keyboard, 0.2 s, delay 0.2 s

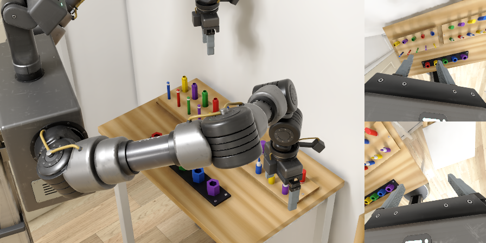R 195 1103 1062, 0 100 0, 35 0 -94, 110. L 33 996 1573, 0 100 0, 17 0 -99, 59. Base. Camera 1316, -3 64 77, 100 5 0

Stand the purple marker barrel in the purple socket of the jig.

L> a11 f41 w25 e7 x25
